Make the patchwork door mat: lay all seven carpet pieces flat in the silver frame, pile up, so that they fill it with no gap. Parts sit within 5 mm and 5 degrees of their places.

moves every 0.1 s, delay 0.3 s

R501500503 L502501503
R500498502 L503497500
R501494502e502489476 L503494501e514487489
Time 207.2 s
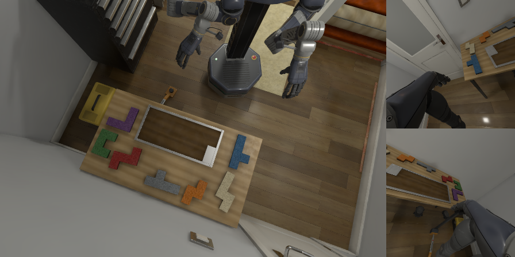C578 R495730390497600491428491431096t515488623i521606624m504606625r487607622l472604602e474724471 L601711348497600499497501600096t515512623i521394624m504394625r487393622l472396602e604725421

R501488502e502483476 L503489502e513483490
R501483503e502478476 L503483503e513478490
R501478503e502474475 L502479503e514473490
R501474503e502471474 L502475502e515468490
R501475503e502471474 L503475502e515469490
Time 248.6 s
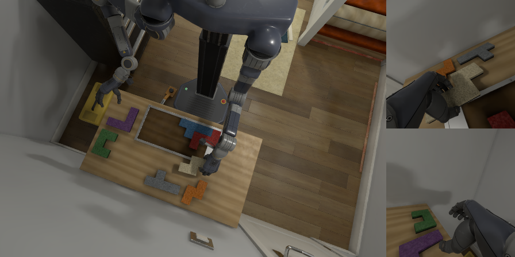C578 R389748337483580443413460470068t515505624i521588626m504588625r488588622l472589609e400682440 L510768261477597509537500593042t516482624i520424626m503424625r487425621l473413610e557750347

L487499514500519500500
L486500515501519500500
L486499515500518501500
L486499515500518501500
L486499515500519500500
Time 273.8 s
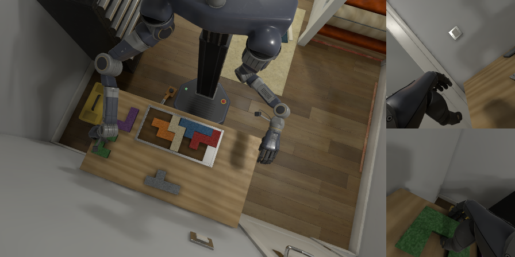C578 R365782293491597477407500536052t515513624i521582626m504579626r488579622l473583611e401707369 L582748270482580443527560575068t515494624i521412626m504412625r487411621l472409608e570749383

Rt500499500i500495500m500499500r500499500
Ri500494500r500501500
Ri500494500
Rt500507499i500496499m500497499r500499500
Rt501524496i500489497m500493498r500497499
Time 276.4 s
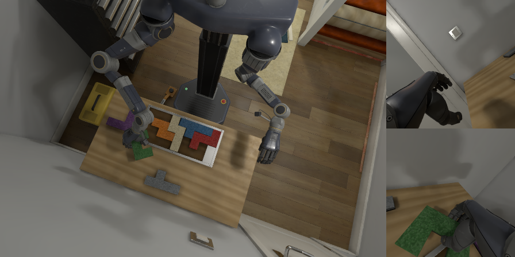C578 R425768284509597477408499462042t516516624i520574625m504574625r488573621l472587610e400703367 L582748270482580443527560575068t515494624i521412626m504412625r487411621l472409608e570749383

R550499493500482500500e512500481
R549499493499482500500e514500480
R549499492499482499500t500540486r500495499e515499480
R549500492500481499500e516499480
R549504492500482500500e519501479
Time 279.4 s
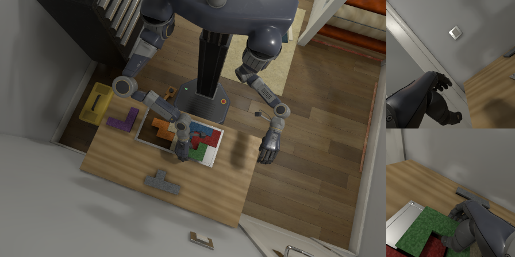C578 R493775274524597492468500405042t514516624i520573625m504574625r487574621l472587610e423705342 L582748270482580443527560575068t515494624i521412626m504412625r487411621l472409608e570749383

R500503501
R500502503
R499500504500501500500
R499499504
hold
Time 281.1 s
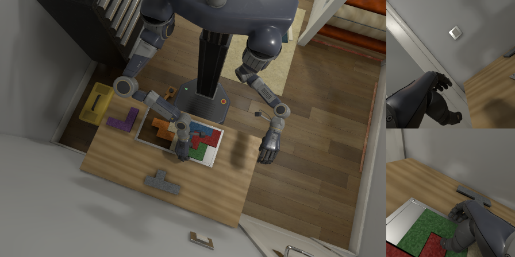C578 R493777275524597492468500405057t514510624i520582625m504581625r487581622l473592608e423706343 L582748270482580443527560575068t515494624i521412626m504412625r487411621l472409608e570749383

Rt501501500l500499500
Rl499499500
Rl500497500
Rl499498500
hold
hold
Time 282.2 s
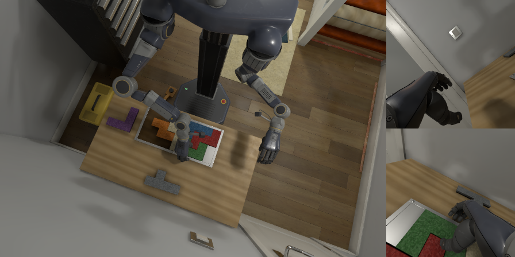C578 R491774274524597492468500405058t515510624i521583626m503583625r487583622l473582611e422704342 L582749270482580443527560575068t515494624i521412626m504412625r487411621l472409608e570749382

R461486474489501502500m500504500l499507498e485495511
R461491474490501502500t500498500i500502500m500502500e488498510
R461496473492501503500e492498507
R461499471497500504500e498490498
R460502471503500504500e504482489
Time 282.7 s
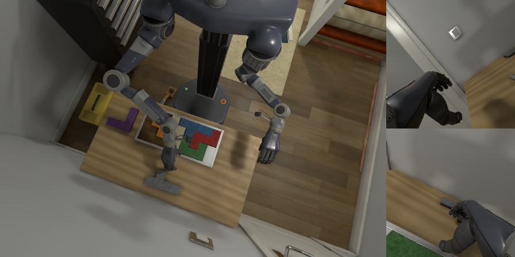C578 R472767259522595477467485407067t515505624i521588626m504588625r487588622l472591609e414700347 L582748270482580443527560575068t515494624i521412626m504412625r487411621l472409608e570749382

R461504470508499504500e512477481
R463506470510499505500
R466507472511499505500
R470509476511500504500
R478511483508500503500
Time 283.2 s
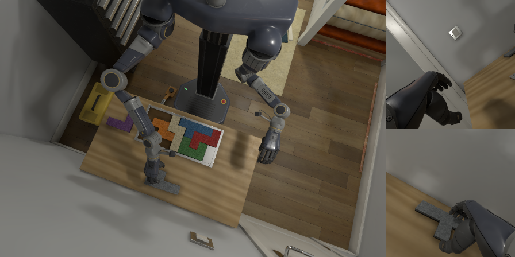C578 R450769243515598484469489405068t515505624i521588626m504588625r487588622l472591609e418692341 L582748270482580443527560575068t515494624i521412626m504412625r487411621l472409608e570749383

R486512491505499502500
R493510497
R497505500
R499502502
hold
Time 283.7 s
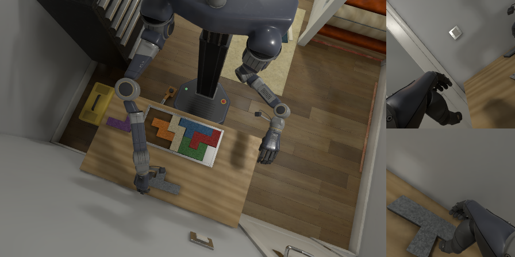C578 R440775234510599497471500404068t515505624i521588626m504588625r487588622l472591609e430697334 L582748270482580443527560575068t515494624i521412626m504412625r487411621l472409608e570749383

hold
R500499501
hold
Rt500502500m500499500r500499500l501499500
R500503502t500503500r500496500l501496500
R500509502t500512500i500495500m500497500r500495500l500495500
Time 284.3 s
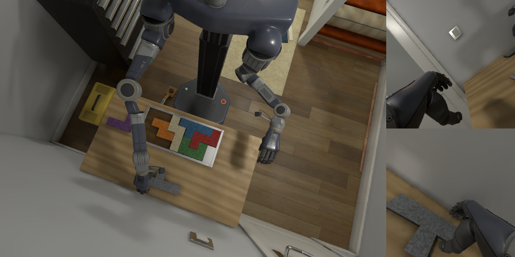C578 R440775234510599497471500404068t515505624i521588626m504588625r487588622l472591609e431697334 L582748270482580443527560575068t515494624i521412626m504412625r487411621l472409608e570749383

R501513502t500504500i500497500m500496500l500496500
R501513502t500504500i500496500m500495500r500495500l500494500
R501508502t500503500i500496500m500495500r500495500l500494500
R500502501i500496500m500495500r500495500l500494500
Rt500504500i500495500m500495500r500495500l500494500
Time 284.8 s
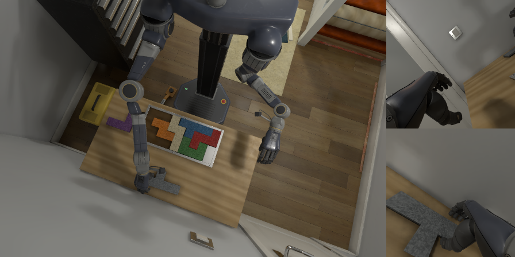C578 R440780234510599497471500404057t515513624i521585626m504585625r487583622l473585609e434701334 L582748270482580443527560575068t515494624i521412626m504412625r487411621l472409608e570749383

R500499502t500499500i500495500m500495500r500495500l500494500
Rt500498500i500495500m500495500r500495500l500494500
Ri500495500m500495500r501500500l500495500
Ri500494500m500495500l500495500
Ri500494500m500499500l500495500
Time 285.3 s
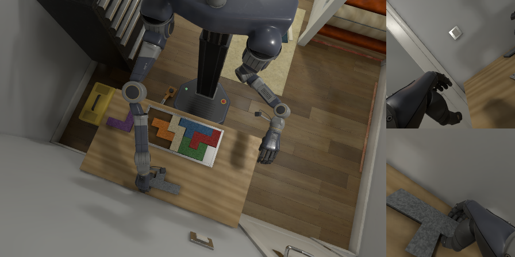C578 R440781234510599497471500404048t515514624i521577626m504577625r487576622l473574609e434701334 L582748270482580443527560575068t515494624i521412626m504412625r487411621l472409608e570749383

Rt500513499i500495499m500498499r500498500l500501500
Rt502529494i500489497m500494498r500497499l500502500
Rt503542487i499481494m500490496r500495499
Rt504541487i499478494m500488496r500495499
Rt504541487i499475493m500485496l500498500
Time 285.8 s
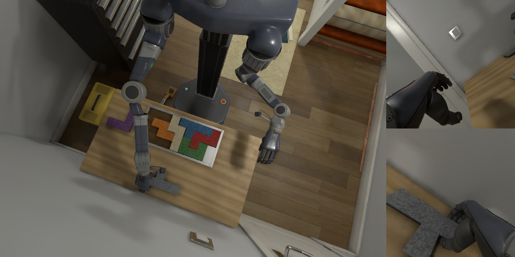C578 R440781234510599497471500404045t515514624i521573626m504574625r488575622l472569609e434701334 L582748270482580443527560575068t515494624i521412626m504412625r487411621l472409608e570749383

Rr500495499
hold
R501498502t503541486
hold
hold
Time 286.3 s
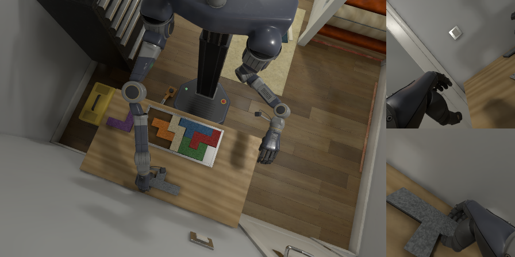C578 R440781234510599497471500404042t516516624i521574625m504573625r488573621l472569609e434701334 L582748270482580443527560575068t515494624i521412626m504412625r487411621l472409608e570749383

R500498502
R500494502
R500486503
R498473509e476478505
R495464519e462468513
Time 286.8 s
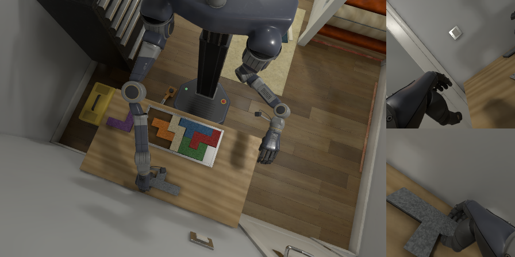C578 R440781234510599497471500404042t516516624i521574625m504573625r487573621l472569609e434701334 L582748270482580443527560575068t515494624i521412626m504412625r487411621l472409608e570749383

R491473535e455471522
R490487548500500498500t501541486e454479531
R489496554e458484535
R489498554500500498500
R489500553
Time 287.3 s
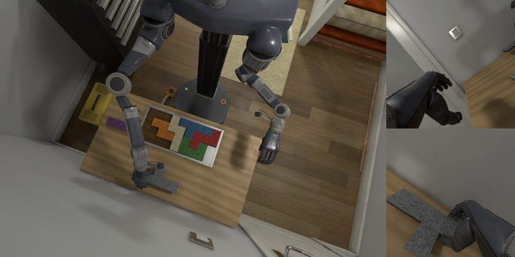C578 R438769245510599496471499404042t516516624i521574626m504573625r487573621l472569609e414687343 L582749270482580443527560575068t515494624i521412626m504412625r487411621l472409608e570749383

R489500552500500498500
R490504552e476501542
R490508552500499498500e480502542
R490510550e483505544
R491510547500500498500e487506542
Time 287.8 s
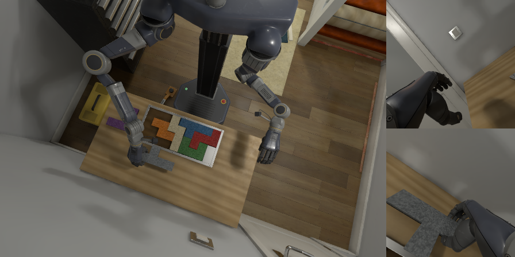C578 R431769273512599495470499405042t515516624i521574626m504573625r487573621l472569609e396685365 L582748270482580443527560575068t515494624i521412626m504412625r487411621l472409608e570749382

R494506535
R496502522
R498500510
R499500505
hold
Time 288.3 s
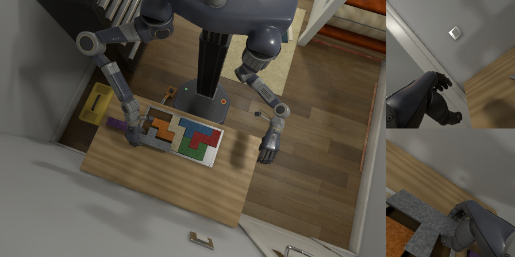C578 R426773296514599495471499404042t515516624i521574626m504573625r487573621l472569609e390687385 L582748270482580443527560575068t515494624i521412626m504412625r487411621l472409608e570749382

hold
hold
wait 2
R501499500
R501499499
hold
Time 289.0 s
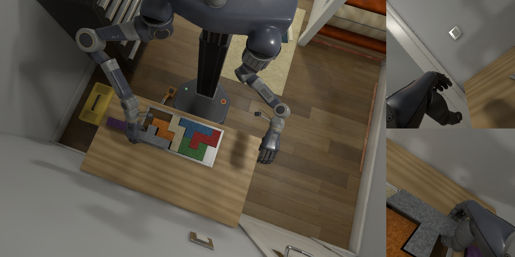C578 R425773298514599495471500404042t515516624i521574626m504573625r487573621l472569609e390687386 L582748270482580443527560575068t515494624i521412626m504412625r487411621l472409608e570749382

R501499501
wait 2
R501501501t501541486
R501504500
R501505500499501499500
R501503501
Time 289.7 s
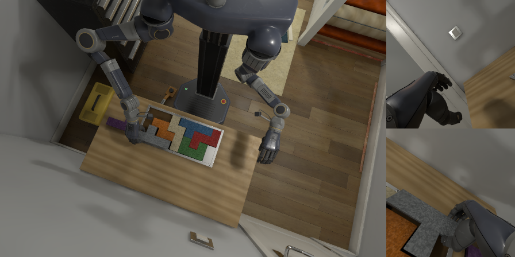C578 R426774297514599495471500404042t515516624i521574626m504573625r487573621l472569609e390688386 L582748270482580443527560575068t515494624i521412626m504412625r487411621l472409608e570749382

R500502501
R500503501500500500500
R501504502
R504503503
R505501503
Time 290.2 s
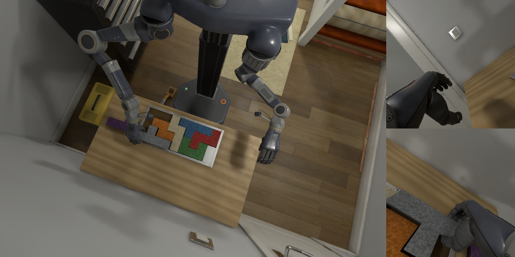C578 R426776297515599494470499405042t515516624i521573626m504573625r487574621l472569609e390691386 L582748270482580443527560575068t515494624i521412626m504412625r487411621l472409608e570749382

R504500502
R502501502
R501503501
R501504501500499500500
R501502500
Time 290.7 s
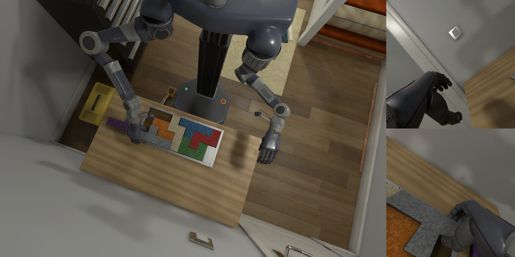C578 R427778298515599494470499405042t515516624i521573626m503573625r487574621l472569609e391693387 L582748270482580443527560575068t515494624i521412626m504412625r487411621l472409608e570749382

hold
R500499499
hold
hold
R500499500t501540488i500477494m501487496r500497500
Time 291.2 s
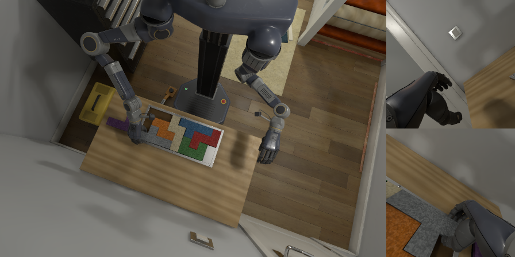C578 R427779298515599495471499404042t515516624i521573626m503573625r487574621l472569609e391694386 L582748270482580443527560575068t515494624i521412626m504412625r487411621l472409608e570749382

R500499500500501500500t500520496i500489498m501494498r500498500
R500499500500502500500t500500499i499500500m499500500r500501500
Rt500499500i499502500m500502500r500502500l500502500
Rt500498500i500503500m500503500r500503500l500504500
R500499501t500498500i500504500m500504500r500504500l500505500
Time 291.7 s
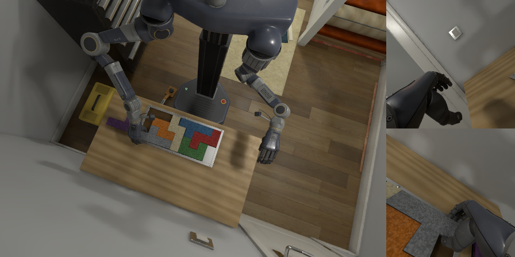C578 R427779297515599495469499405044t514514624i521573626m504574625r487574621l472569609e391694386 L582748270482580443527560575068t515494624i521412626m504412625r487411621l472409608e570749382

Rt501494500i500508500m500508500r500508500l500513500
Rt501495500i500507500l501511500
Rt500498500l501507500
Rt500502500l500504500
hold
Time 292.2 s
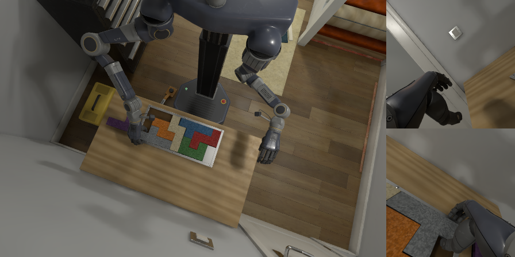C578 R427779297515599495469499405059t515508624i520582626m504582625r487582621l472581609e391694386 L582748270482580443527560575068t515494624i521412626m504412625r487411621l472409608e570749382

R501498501l500502500
R501493501t500501500l500501500
R501486501e498487497
R500476501e496477498
R500468500t500496500i501504500m500505500r500505500l500504500e496472498
R501464500t500495500i501505500r500506500l500503500e497471499
R501466501t500496500e498472500
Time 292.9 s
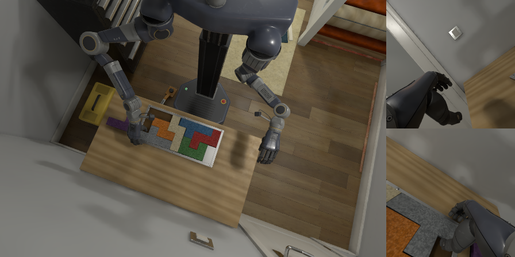C578 R427775297515599495469499405058t515510624i520583626m504583625r487583621l473586609e390689386 L582748270482580443527560575068t515494624i521412626m504412625r487411621l472409608e570749382

R501475501l500501500e499477499
R501484501
hold
R500498501
hold
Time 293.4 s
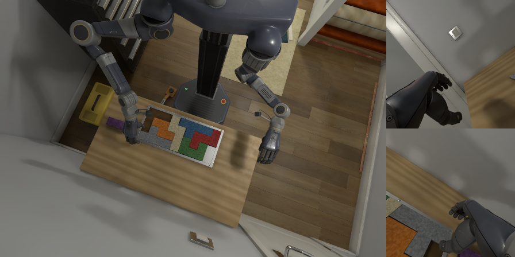C578 R427759297515599495469499405067t515505624i521588626m504588625r487589621l472589609e389676386 L582748270482580443527560575068t515494624i521412626m504412625r487411621l472409608e570749382

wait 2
R501500502500499501500
R500501503500498502500e500504501
R498501505501496503500e499506505
R497502507502495503500e499507507
R497503509502494504500e499509509
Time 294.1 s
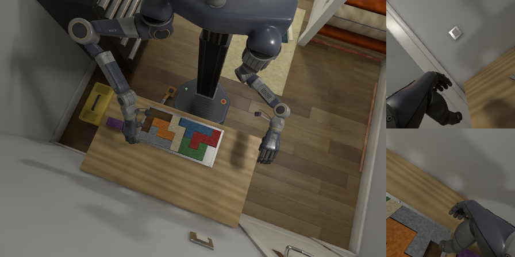C578 R427758298514599495470499405068t515505624i521588626m504588625r487589621l472591609e389676387 L582748270482580443527560575068t515494624i521412626m504412625r487411621l472409608e570749382

R496504510502492506500e499512511
R496505512503491507500e499512512
R495505513504490507500e500514512
R494504514504488508500e500514515
R494504516504486508500e501516517
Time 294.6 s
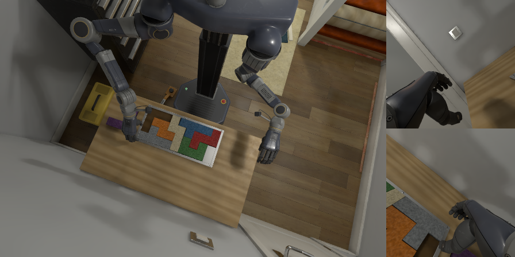C578 R425760302506600500481501402068t515505624i521588626m504588625r487589621l472591609e388681392 L582748270482580443527560575068t515494624i521412626m504412625r487411621l472409608e570749383

R495504516503485508500e502518519
R494504516503484509500e503518519
R494503516504483509500e505521518
R494502516504481509500e506521519
R494501516502480509500e508521520
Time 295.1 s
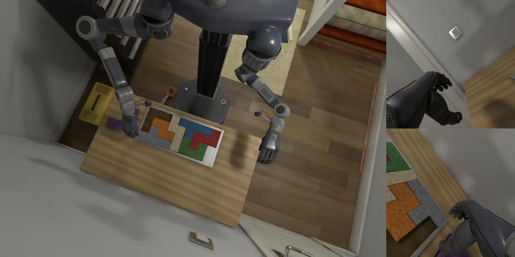C578 R421763310490599506505506400068t515505624i521588626m504588625r487589621l472591609e389690402 L582748270482580443527560575068t515494624i521412626m504412625r487411621l472409608e570749382

R494501516502480508500e509520520
R495500515501480508500e510520519
R495499513500480508500e511520518
R495498512500479508500e512520518
R495497511499479508500e514520516
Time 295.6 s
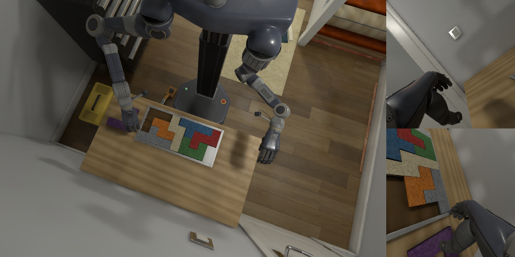C578 R416764318473596504538514409068t515505624i521588626m504588625r487589621l472591609e393702413 L582748270482580443527560575068t515494624i521412626m504412625r487411621l472409608e570749382

R496497510498480508500e514519515
R496497509498481508500e514517513
R497496508497482507500e514516511
R497495507497483507500e513515511
R497495506497484506500e513514509
